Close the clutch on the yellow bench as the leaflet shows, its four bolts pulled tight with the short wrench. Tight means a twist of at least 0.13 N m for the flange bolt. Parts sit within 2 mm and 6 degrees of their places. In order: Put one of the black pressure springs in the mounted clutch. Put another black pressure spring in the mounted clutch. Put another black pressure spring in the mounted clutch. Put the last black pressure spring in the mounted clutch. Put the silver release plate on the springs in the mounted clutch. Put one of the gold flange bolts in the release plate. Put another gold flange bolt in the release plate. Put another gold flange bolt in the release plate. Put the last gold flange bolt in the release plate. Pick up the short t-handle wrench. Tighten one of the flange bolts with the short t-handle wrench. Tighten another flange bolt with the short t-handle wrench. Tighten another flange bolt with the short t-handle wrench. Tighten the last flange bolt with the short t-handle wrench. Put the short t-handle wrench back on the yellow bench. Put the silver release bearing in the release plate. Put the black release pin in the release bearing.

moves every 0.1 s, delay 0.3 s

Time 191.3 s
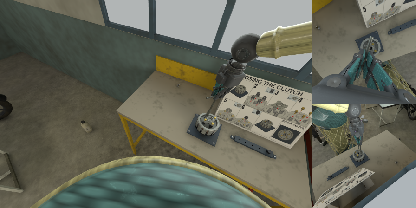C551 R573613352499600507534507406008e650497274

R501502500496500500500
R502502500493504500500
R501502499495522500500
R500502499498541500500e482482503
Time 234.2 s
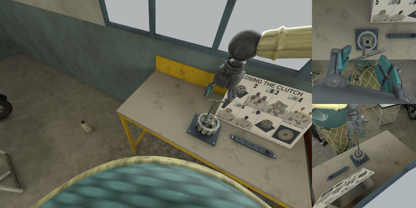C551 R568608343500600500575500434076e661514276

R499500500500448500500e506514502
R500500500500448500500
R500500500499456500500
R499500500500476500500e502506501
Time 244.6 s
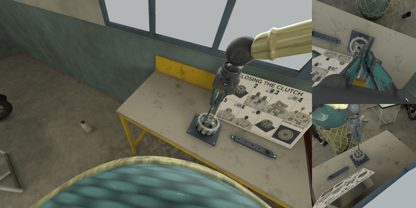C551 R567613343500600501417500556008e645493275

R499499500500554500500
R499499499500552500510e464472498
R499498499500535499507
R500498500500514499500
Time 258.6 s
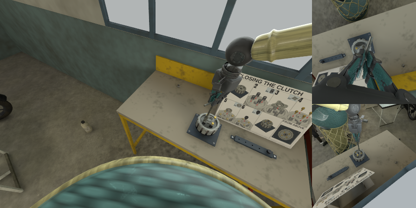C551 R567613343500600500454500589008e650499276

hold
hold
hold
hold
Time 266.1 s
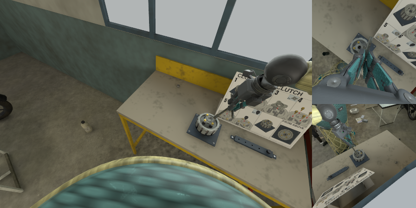C551 R585613337491596525598513483008e684549248

R500500500501502500500
R499500501501495498500
R499500501502491497500
R499500500502490497500
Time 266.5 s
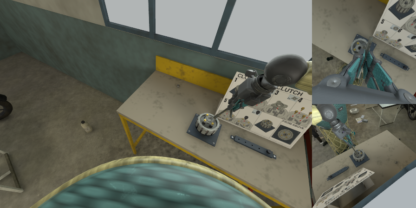C551 R585613337491596525594516471008e684549248

R500500502501494498500
R499500503500498499500
R499500503500500499500
hold
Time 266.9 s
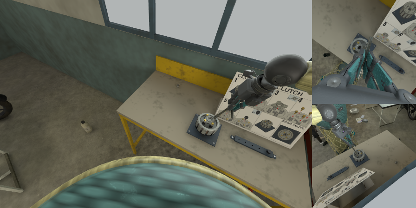C551 R585613337491596525598513483008e684549248

hold
hold
R499500504499500499500
R498500508497500498500
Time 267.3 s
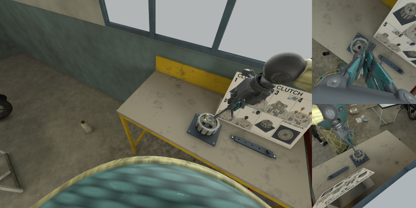C551 R585612337492597524598513483008e684548249

R496500511495500498500
R495501512494500497500
R496501512494500497500
R496502512494500497500
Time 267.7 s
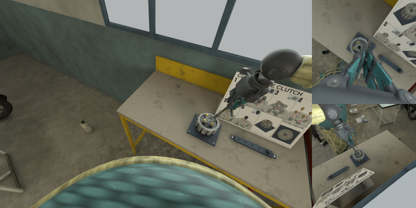C551 R584612339493598519598511483008e682546252

R496503511494500497500e490492524
R497503509495500497500
R497504507496501498500
R498504505498501499500
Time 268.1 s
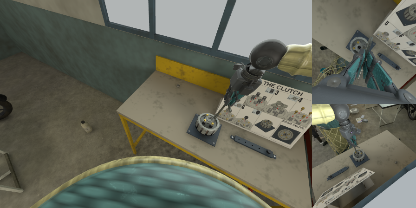C551 R582612344497600508598505482008e678540263

R499504503499500499500
hold
hold
hold
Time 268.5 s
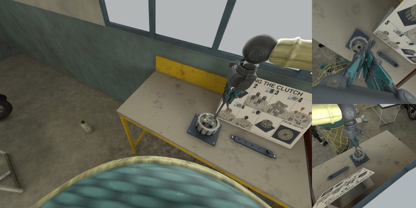C551 R581612347499600502598501481008e674537270

hold
R501504499500504499500
R501504499499522499500
R500504499500540500500e497496502
R499504499500549500500e498496502
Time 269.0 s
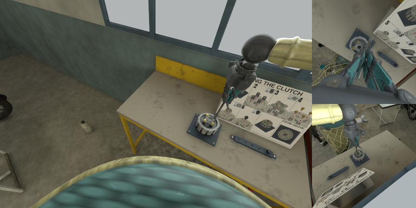C551 R581612347500600501598501481008e674537271

R500504499500552501500e497495501
R500504500500552501500e497495501
R499504500500552501500e497494501
R499504500500552501500e497494501
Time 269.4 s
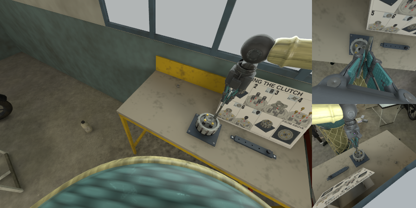C551 R581612347501600501571500430008e673535271

R499504499500552501500e498494500
R500504499500552501500e498494499
R500504499500551501500e498494499
R499504500500552501500e497494500
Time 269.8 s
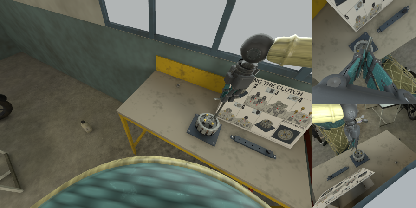C551 R581612347501600500501500400008e672531271

R499504500500552501500e497493499
R499504500501551501500e497493499
R499504500501552501500e498493498
R499504500501552501500e497492498
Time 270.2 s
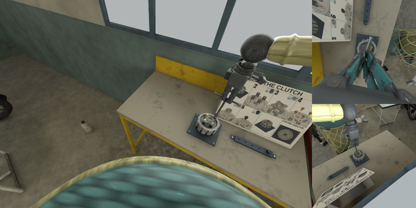C551 R581612347501600499438500421008e670528271

R500503500501552501500e497492497
R500503500501552501500
R500503500501552501500e496491498
R499503500501552500500
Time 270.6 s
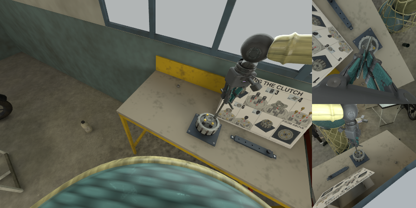C551 R581612347500600499400500496008e669523271

R499503500501552500500e494490500
R500503500501552500500
R500503500501552501500e494488498
R500503500500552500500e493487500
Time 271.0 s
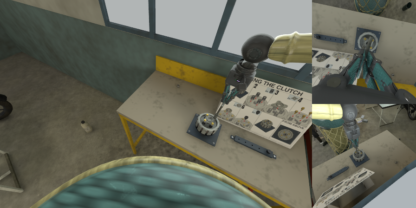C551 R581612347499600500426500567008e667518270

R500503500500552500500
R500504500500551500510e490484501
R499504499500534500507e493490502
R500503499500514500500e497496501
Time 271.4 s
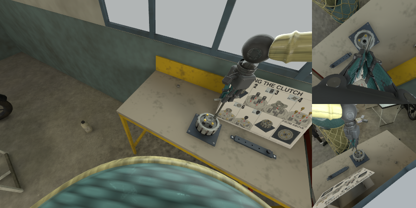C551 R581612347499600500494499600008e664513269

R500500500
R499498500500500500540
R499491500500493499540
R499483500500484499540e503502494
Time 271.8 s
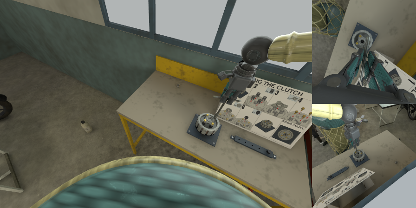C551 R581614347499600501534500594015e661509269

R499486500500470500538e507509495
R501494499500456500500e509514498
R501499500500449500500e509516501
R499501501499448500500e509517503
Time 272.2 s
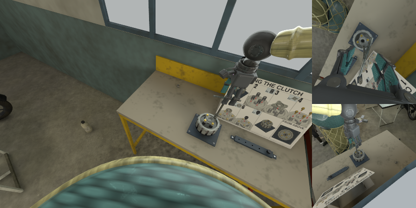C551 R581609347500600501518500598062e662508267

R499500500499448499500
R499500500500447499500e507514502
R499500500500447500500
R500501499500448500500e506514502
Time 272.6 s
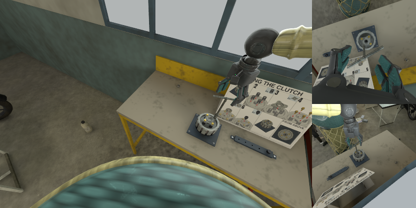C551 R581608347499600500445500584076e665515267

R500500500500448500500
R499500500500447500500e505512502
R499500500500448499500e505514503
R500500500500448499500
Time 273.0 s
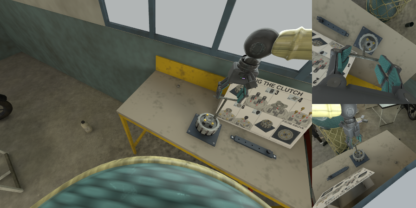C551 R581608347499600499402500519076e668521268

R500500500499448500500e503509502
R500500500499447500500
R499500500500448500500e503509501
R499500500500448499500e504510501
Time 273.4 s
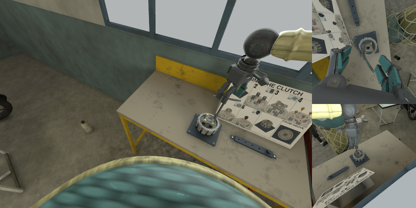C551 R581608347500600499418500443076e670526269

R499499500500447499500
R499500500500448500500e503509501
R499500500500448500500
R500500499500448500500e504510499
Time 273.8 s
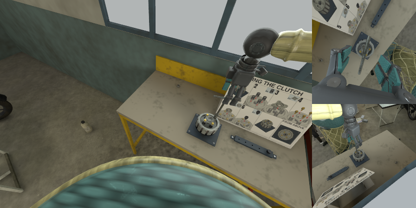C551 R581608347501600500483500402076e671529270

R500500500500449500500
R500500500500450499500e503508500
R499499500500450499500
R499500500499450500500e502507501
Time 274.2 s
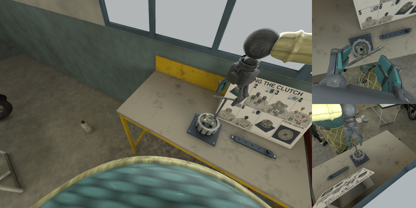C551 R581608347500600500558500418076e673533270

R499500500499450500500
R500500500500450500500e503509500
R500500500500450500500
R499500500500455500500
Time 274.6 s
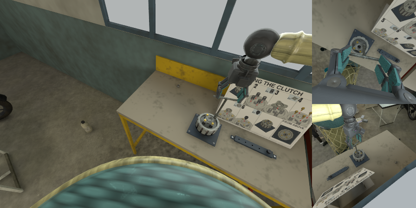C551 R581608347500600500598500480076e674536270

R499500500500473499500e501505501
hold
hold
hold
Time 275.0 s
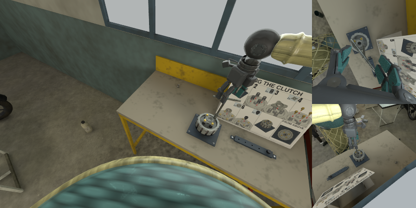C551 R581608347500600501588500547076e675539270

R501507499500492500500
R501513499500489500460
R501510500500511500460
R500503500500537501460
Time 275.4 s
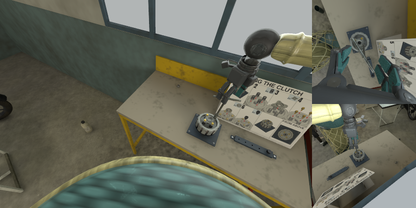C551 R581609347500600501586499551076e675540271

R499500500500549501490e499497500
R499499499500551500464
R500500500500552500500
R500500500501552500500e498495500
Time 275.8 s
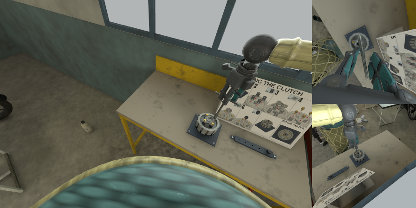C551 R582612347500600501597500525032e675540270

R499499500501552500500
R499499500500552500500
R499499501500552500500e497493501
R499499500501551499500
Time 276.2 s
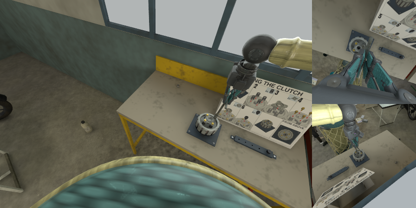C551 R582612346500600500586500449008e674538270

R500499500501551499500e499494499
R500499500501552499500
R500499500501552499500
R500499500500551499500e497492500
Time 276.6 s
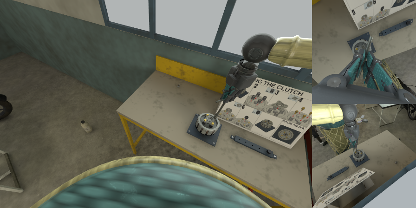C551 R582612346500600499526499403008e673535270

R500499500500551499500
R500499500500552499500e496491501
R500499500500552499500
R499499500500551499500e496490501
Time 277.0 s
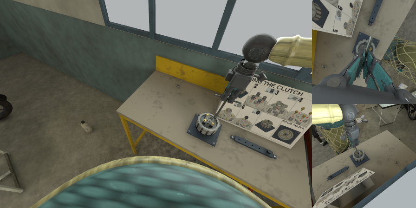C551 R582612347499600499450499413008e673532270

R499499499500552500500
R499499500500552500500e497491499
R499499500500551500500
R500499500500551500500e497491498
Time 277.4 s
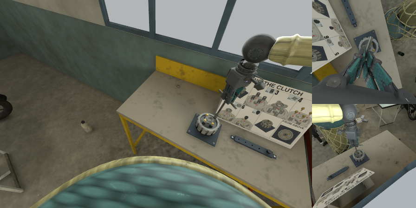C551 R582612347500600499404500473008e671528270

R500499500501552500500
R499499500501552500500e495489498
R499499500501552499500e496489498
R500499501501552499500
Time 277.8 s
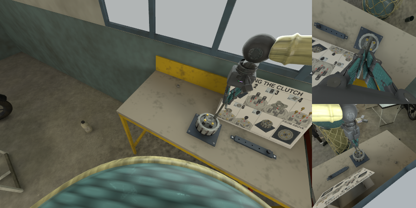C551 R582612347499600499408500540008e669524269

R500499501501551499500e494486498
R500499500501551499500
R500499500501552499510e492484499
R500499500500538499507
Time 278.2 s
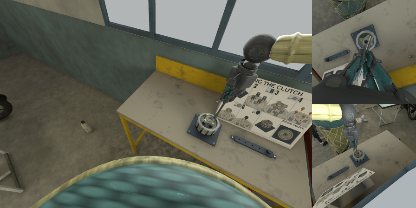C551 R582612347498600499473500596008e667519268

R500499500500517498500
hold
R499499500500500500540
R499493499500495500540
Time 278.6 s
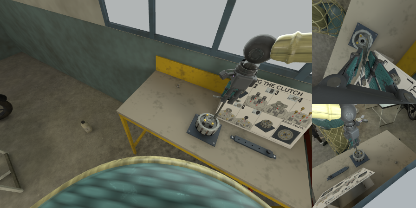C551 R582612347498600500535500594015e665514268

R500485499500487500540e502502495
R500485500500473500533e504506496
R499492500500458500500e506511499
R499498500500450499500e507514502
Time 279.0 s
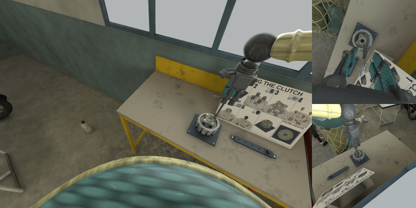C551 R582610346499600501530500595057e664513267

R500501500500448499500
R500500500500448500500e505514503
R499500500499448500500
R500500500499448499500e505513503
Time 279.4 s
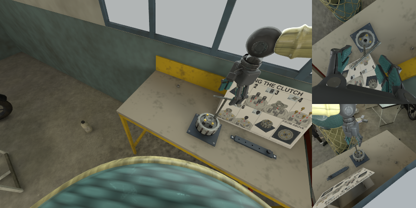C551 R582607347499600500468499595076e667517267

R499500500500447499500
R499500500500447500500e505512502
R500500500500447500500
R500500500500448500500e503510502
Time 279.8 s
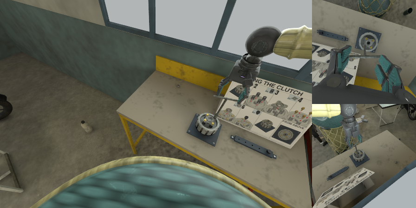C551 R582607347500600499410500544076e669522268

R499500500500448500500
R499499500500448500500e503510502
R500500499500447499500
R500500500500447499500e503510502
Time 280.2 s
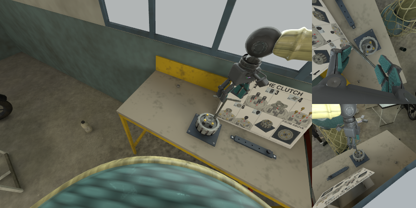C551 R582607347500600499406499466076e671527268

R499500500500448499500
R499500500499448500500e502509502
R499499500499448500500
R500500500500447500500e502508501
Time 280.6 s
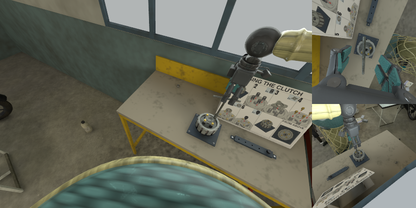C551 R582607347501600500459500409076e672531269

R500500500500448500500
R499500500500450500500e503509501
R499500500500450499500
R500499500500450499500e503509500
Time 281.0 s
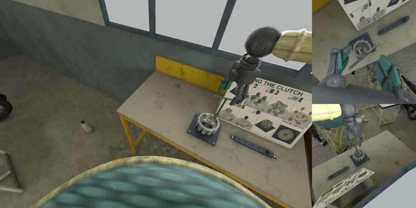C551 R582607347500600500536500407076e673534270

R499499500500450500500
R499500500500450500500
R500500500500450500500e501505500
R499500500499450500500
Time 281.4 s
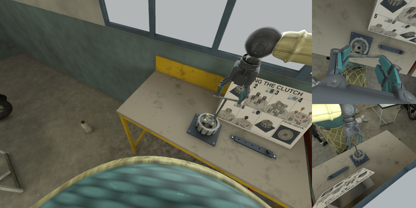C551 R582607347501600501590500457076e674537270

R499500500500452499500e502508501
R500500500500469499500
R500500499500489500500
R499499500
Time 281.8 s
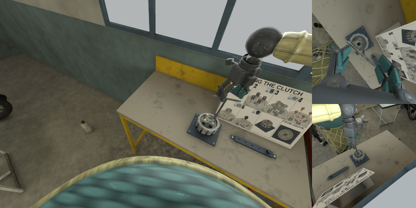C551 R582607347500600501595500531076e675540270

hold
R499501500500499500500
R498509500500493500500
R498517500500489500460
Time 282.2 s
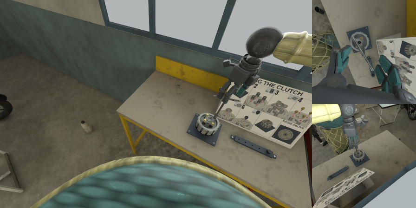C551 R582607347500600501588500548076e675541270

R498514501500508500460
R499505500500535500460e499499502
R499500500500548500490e499497501
R499499500500551500490
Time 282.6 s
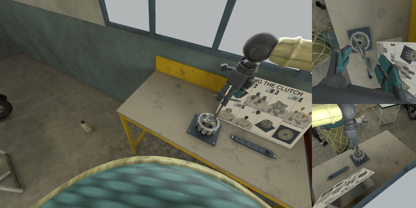C551 R582612347500600501584500555067e675543271

R499500500501551500460
R499500500501552500460e499496500
R499499499500552500479
R500499500500552501500
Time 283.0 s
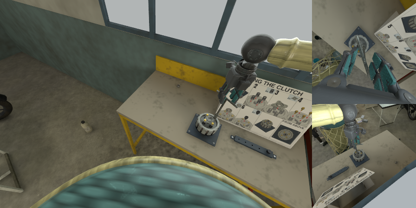C551 R581612347500600500600500497042e675541272

R499499500500552500500e499493499
R499499499500551500500
R499499500500551500500e498494500
R499499500500552500500
